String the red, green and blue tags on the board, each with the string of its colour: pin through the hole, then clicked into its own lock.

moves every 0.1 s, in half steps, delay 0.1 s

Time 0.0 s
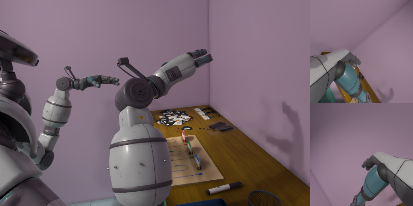C517 R521522425529506596589461476119t521486652i530630654m506630655e478628317 L429556542581514443443497418119t521513652i530370654m506370654e324648515

hold
Li499500500m500502500
Li497500500m500524498
Li494500500m500554482
Li493500499m502567454
Lm503550448
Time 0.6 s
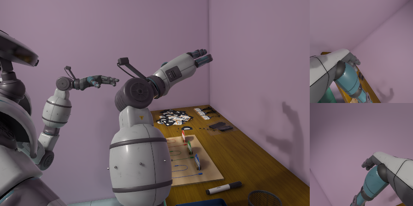C517 R521522425529506596589461476119t521486652i530630654m506630655e478628317 L429556542581514443443497418103t521514652i526371653m505410645e324648515

Lm502522462
hold
Lm500502492
Lm500501494
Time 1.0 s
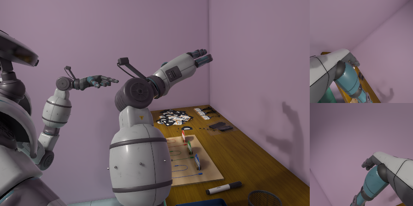C517 R521522425529506596589461476119t521486652i530630654m506630655e478628317 L429556542581514443443497418083t521514652i522375654m508445598e324648515

Ri499500500m500498500
Ri497500500m500476498
Ri494500500m501446482
Ri493500499m502433454
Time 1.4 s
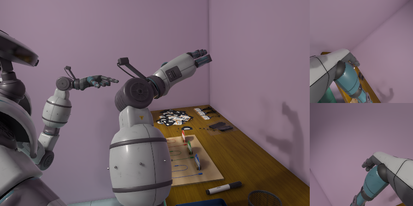C517 R521522425529506596589461476115t521486652i528629654m506616654e478628317 L429556542581514443443497418083t521514652i522375654m508446593e324648515

Rm502450448
Rm502478462
hold
Rm501498492
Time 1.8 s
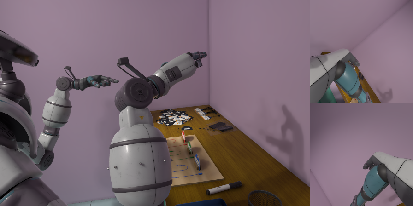C517 R521522425529506596589461476083t521486652i522626654m508555600e478628317 L429556542581514443443497418083t521514652i522375654m508446593e324648515

Rm500499494
R500498500 L500498500
R500490500e498502517 L500490500e482484505
R499480498e494500531 L500480500e470470507
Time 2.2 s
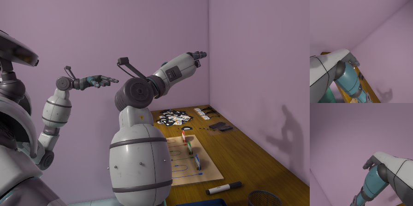C517 R521522425529506596589461476083t521486652i522625654m508554593e479628317 L429555542581514443443497418083t521514652i522375654m508446593e324648515

R497472499e492492532 L497472499e469462505
R497466499e492482527 L497466499e473456505
R500458500e493474529 L500458500e474450507
R500450500e497466529 L500452500e476444510
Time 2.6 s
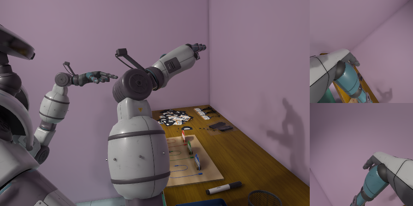C517 R521515424528506596589461476083t521486652i522625654m508554593e477626323 L429548542581514443443497418083t521514652i522375654m508446593e318640517

R500444500e503462530 L500446500e478440514
R500446500e501462527 L500446500e483444511
R500450500502500499500e497462520 L500450500e486448508
R500456500e495464516 L500456500e488452502
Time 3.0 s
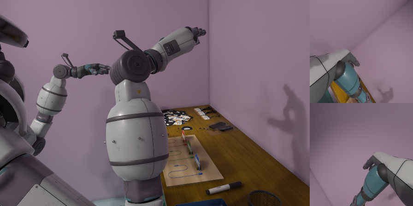C517 R521504424528506596589461476083t521486652i522625654m508554593e477618330 L429537542581514443443497418083t521514652i522375654m508446593e314628520

R499456498e495464516 L500456500502500499500e488454502
R500456500e497462515 L500454500e490454503
R500458500e496462514 L500458500e492454502
R500458500e496462514 L500458500e492454502
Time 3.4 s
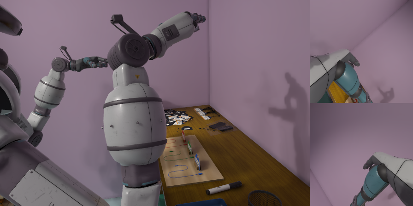C517 R521494424528505596589461476083t521486652i522625654m508554593e476610333 L429528542581514443443498418083t521514652i522375654m508446593e312617521

R500458500e495462512 L500458500e491456500
R500454500e496460514 L498452501499500498500e492452502
R497454499499500498500e493460513 L498454501e493454499
R497454499e493458513 L500454500e494452501
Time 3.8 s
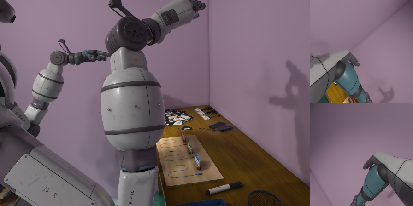C517 R521484424528505596589461476083t521486652i522625654m508554593e475602336 L429518542581514443443498418083t521514652i522375654m508446593e310607522

R500456500e492460511 L500458500e493454499
R500458500e490460510 L500458500e495454498
R499456498e490460510 L500456500e495452498
R499452498e490458510 L499452498e493450499
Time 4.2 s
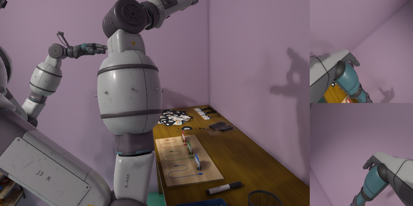C517 R520476424528506596589460476083t521486652i522625654m508554593e474594338 L429510542581513443443498418083t521514652i522375654m508446593e309597521

R499452498e488456511 L497452499e492450498
R497454499e484458508 L497454499502500499500e493450495
R498458501e480460509 L500456500e494452494
R500454500502500499500e480458509 L500456500e494450494
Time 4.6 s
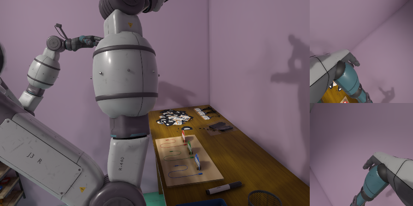C517 R520465424528505596588460476083t521486652i522625654m508554593e471584340 L428499542581513443443499418083t521514652i522375654m508446593e308587521

R499454498e478458510 L500456500e493450495
R499456498e478456510 L499456498e492450493
R500460500e473458510 L499458498e492452493
R500462500e472458511 L498460501e491450491
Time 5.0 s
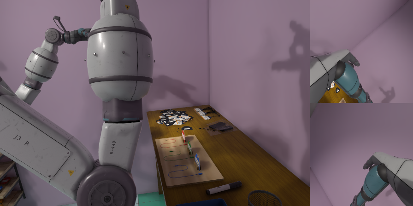C517 R520456424528505596588460476083t521486652i522625654m508554593e466575342 L428490542581513443443499418083t521514652i522375654m508446593e306576520

R503468501498502501500e467462511 L499466503e490452490
R503474501e462464509 L503474501e488458486
R504486503e463474506 L503486501499498503500e488466486
R505498502499500503500e473488510 L503496501e488476495
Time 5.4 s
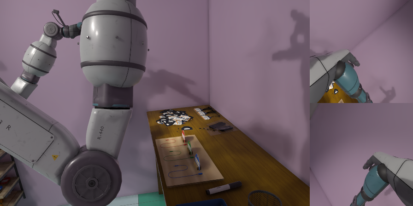C517 R520449424529505596588460476083t521486652i522625654m508554593e459567344 L428482542581513443443499418083t521514652i522375654m508446593e305566517

R508510502e487500514 L504506503497500504500e489488501
R505506504499500503500 Le494494506
L501496502
hold
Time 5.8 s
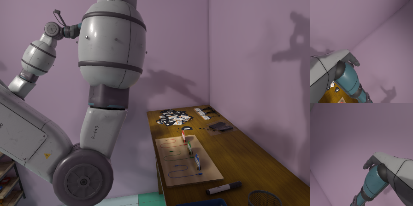C517 R521451425528506596589461476083t521486652i522625654m508554593e455567345 L429484542581514443443496418083t521514652i522375654m508446593e302564516

hold
R498496496
Le527514490
Le554530478
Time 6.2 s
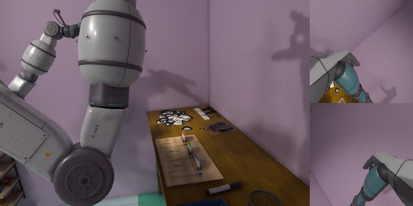C517 R521450425528506596589461476083t521486652i522625654m508554593e455566346 L429483542581514443443497418083t521514652i522375654m508446593e302563516

Le571534471
Le573530470
Le574526469
Le575524471
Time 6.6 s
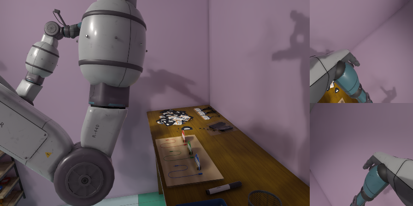C517 R521450425528506596589461476083t521486652i522625654m508554593e455566346 L429483542581514443443497418083t521514652i522375654m508446593e316570511

Le575520471
L500500500e575516471
Le566510476
hold
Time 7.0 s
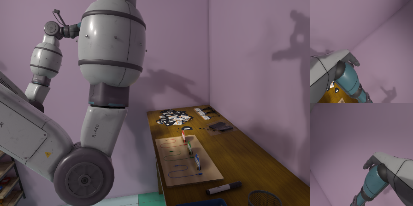C517 R521450425528506596589461476083t521486652i522625654m508554593e455566346 L429483542581514443443497418083t521514652i522375654m508446593e332574504

hold
hold
hold
hold
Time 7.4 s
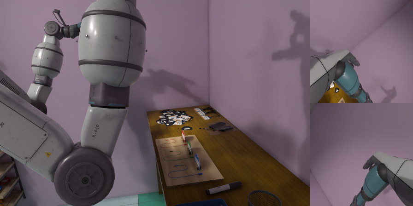C517 R521450425528506596589461476083t521486652i522625654m508554593e455566346 L429483542581514443443497418083t521514652i522375654m508446593e336575503

hold
B501501499
B501504497
B502508494
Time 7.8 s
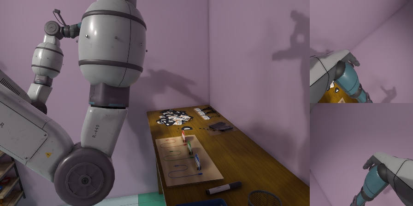C517 R521450424529506596589461476083t521486652i522625654m508554593e455566346 L429483542581514443442497418083t521514652i522375654m508446593e336575503

B504511490
B506514487
B507517485
B508521483
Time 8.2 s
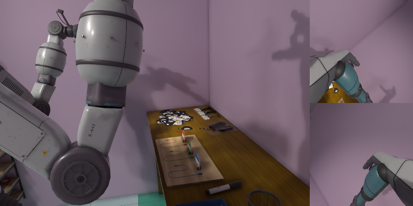C517 R521450424531506595588461474083t521486652i522625654m508554593e453566347 L432483544579514441440497420083t521514652i522375654m508446593e338575508

B509523480
B510526477
B511528475
L501500502 B512531474
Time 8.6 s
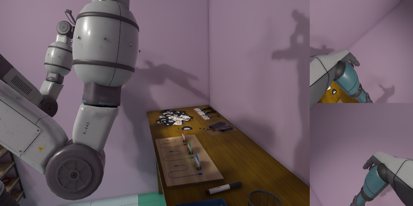C517 R522450424537506593586461468083t521486652i522625654m508554593e449566351 L441483550575514435435497424083t521514652i522375654m508446593e344575518

B512533472
B513535470
B514536468
B515537468
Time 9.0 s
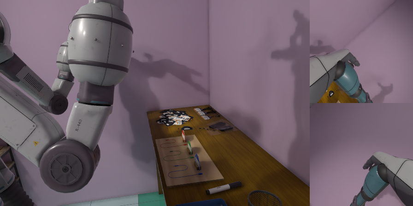C517 R522450424544506590584461462083t521486652i522625654m508554593e444566357 L451483556570514430430497429083t521514652i522375654m508446593e352575533

B515538467
B516539466
B516540465
B516540466
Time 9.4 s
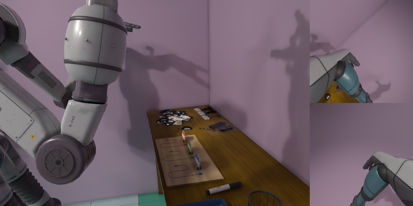C517 R522450424554506584579461453083t521486652i522625654m508554593e438566365 L466483562562514423422497437083t521514652i522375654m508446593e364575549

B515539466
B515539466
B515538466
B515537467
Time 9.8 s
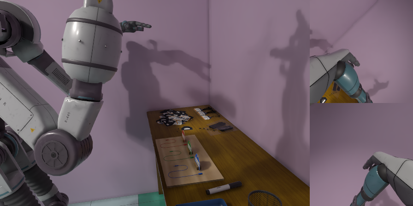C517 R523450424562506578574461445083t521486652i522625654m508554593e433566374 L481483567554514417416497445083t521514652i522375654m508446593e378575564

B515536469
B514535470
B513533472
B511530474
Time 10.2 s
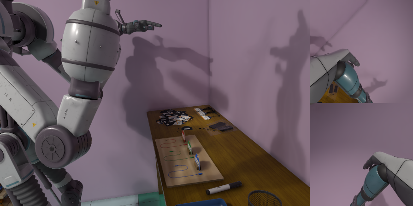C517 R524450424569506572568461438083t521486652i522625654m508554593e429566382 L495483570546514412412497453083t521514652i522375654m508446593e393575576

B511528476
B510526477
B509523480
B507520483
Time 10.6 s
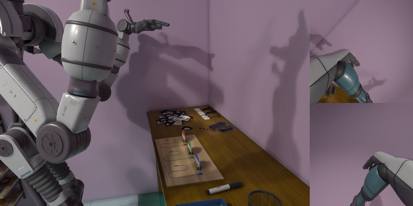C517 R524450423574506567564461433083t521486652i522625654m508554593e427566389 L506483572539514409409497460083t521514652i522375654m508446593e405575585

B506517485
B505514487
B504511491
B503507494
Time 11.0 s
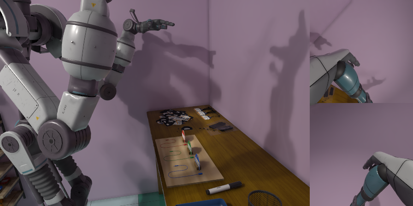C517 R524450423577506564561461431083t521486652i522625654m508554593e425566393 L512483572536514408407497464083t521514652i522375654m508446593e412575590

B502504497
hold
hold
hold
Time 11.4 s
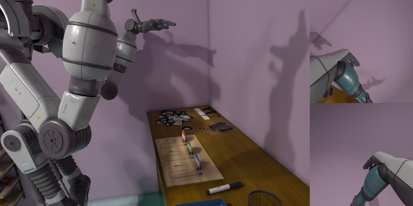C517 R524450423577506563560461430083t521486652i522625654m508554593e425566394 L513483572535514407407497464083t521514652i522375654m508446593e414575592

R502518508497500504500t500503501i499496501 L500508496504502500500t500497501i499504501
R508540519492498506500t500506501i499493500 L503520489506506499500t500494501i499507500
R513562529488496511500t500510501i500490500 L507536478511510499500t500490501i500510500
R517576536484496513500t500511500i500491499 L508548468518514500500t500489500i500509499
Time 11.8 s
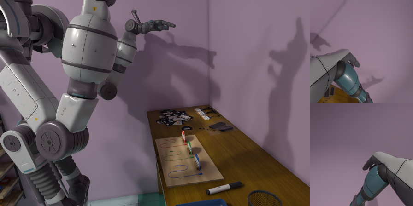C517 R525456426576511564562461432075t522491653i521619655m508554593e423567394 L514486571532517407406498467075t522509653i521381655m508446593e413575592

R516586539482496514500t500511500i500491499 L509560461524516498500t500489500i500509499
R514588540482494517500t500510500i500491500 L509568461526518498500t500490500i500509500
R514588538482494517500t500511500i500490496 L507572458523520497500t500489500i500510496e486506503
R512586539482494514500t500510499i501490490e470510482 L506572456523522497500t500490499i501510490e488506499
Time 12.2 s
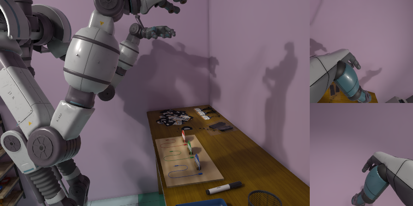C517 R528474434572527564569459440056t522504653i522607654m508554593e417571393 L515500562521533408402504479056t522496653i521393654m508446593e410576594

R512590539482494514500t500510493i502490485 L506576456525522496500t500490494i502510485e489504501
R511586537482494514500t502511486i503491485 L505570459525522496500t502489486i503509485
R509588538481492515500t502511482i502491490 L504574457523522497500t502489481i502509490
R507588539481492515500i502490496 L502574458522524495500t502493486i502510496
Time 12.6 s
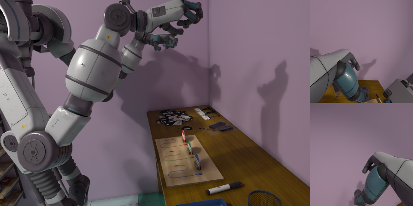C517 R530494442566542562575459448034t523519644i524593637m508554593e411574390 L515516553507548413400509497034t523481644i524407637m508446593e407577594

R507588539482492514500t500506493i501490499 L502574458522524495500t500493493i501510499
R506588537482492514500t500507498i501495500 L502574458522524495500t500492498i501510500e497500499
R504590537482492514500t500510499i500495500 L501576459520524494500t500490499i501505500e498502496
R504588537482492514500 L498576458520526494500i500505500e499502498
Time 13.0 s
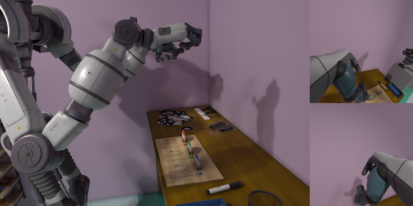C517 R531513450558557558581460458020t524527634i526583635m508554593e406576389 L515533544494561421402512516019t524472634i526419635m508446593e406577595

R504590537482492514500t500503500i500498500 L496578459520526494500t500494500i500504500e502502499
R501586536482492512500t500501500 L497572461519526492500t500493500e504500498
R498590535482490512500t500501500 L495576462519526492500t500501500i500503499e503500496
R498590535482490512500t500500499i500499500 L494576460517526493500t501494497i502510496m500500497
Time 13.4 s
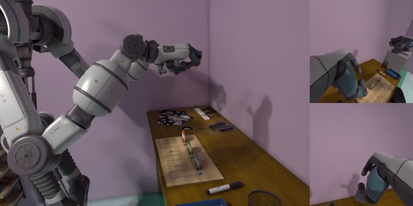C517 R531530457550568554586462466014t524533634i526581635m508554593e403577388 L514548537484571431407513534009t524464633i526423635m508446593e406578594

R498590535482490512500t501502499i501497499m500500499 L493576461517528493500t500501500i500501500m500499500
R496590536482490512500t500501500i500499500m500501500e496500497 L493576461517528493500t500497501i500498501
R496590534482490512500t500501500i500499499e498498496 L492576464514528492500t500501501i500497501
R493590533482490512500t500501500i500502500 L492576464512528493500t500498501i500498501
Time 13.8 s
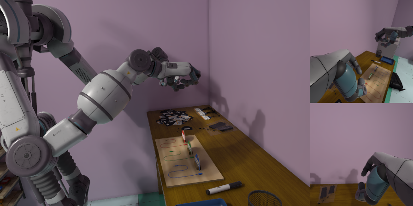C517 R530553465539580545592467479011t524535633i526579635m508554593e402577388 L512567528474581447418511556006t524462633i527425635m508445593e407578593

R491590534482488512500t500501500i500501500 L489578463512528493500t500498500
R491588534483488511500 L487576464512530493500
R492590532483488511500 L488576465511530492500i499499500
R490592532482488512500 L488576465511530492500
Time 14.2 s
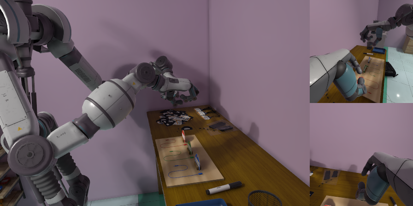C517 R528570471530587538595472490011t524536633i526580635m508555593e401578389 L510582522469586459431510572005t524460633i527424635m508445593e409578591

R487590532482488512500e508500507 L486578465510530493500e511504478
R487588532483488511500e508500507 L485576467510530493500e512504476
R486590530483486511500 L485576467508530494500
R485592531482486512500 L484574470508530494500
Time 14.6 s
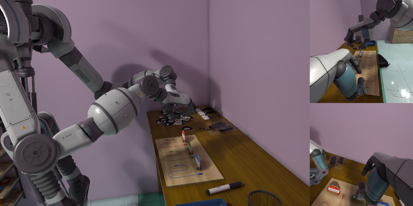C517 R526590478520594528598479502011t524536633i526580635m508555593e403578391 L507598515466590473450507586005t524460633i526424635m508445593e412578587

R482592530482486512500 L485568472506528494500
R482588530482486509500 L487558475504524495500
R485570524486488508500 L491544482504518498500
R491550516489492506500 L493528490504512498500
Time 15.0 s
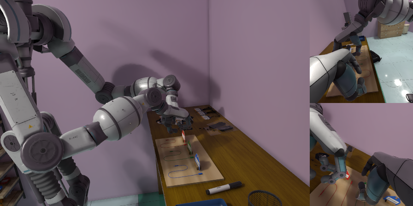C517 R522609484510598516598488514011t524536633i526580635m508555593e404579395 L504613510465592484469505595005t524460633i526424635m508445593e415579583

R495524507 L497512495
hold
R498500501
R500500500
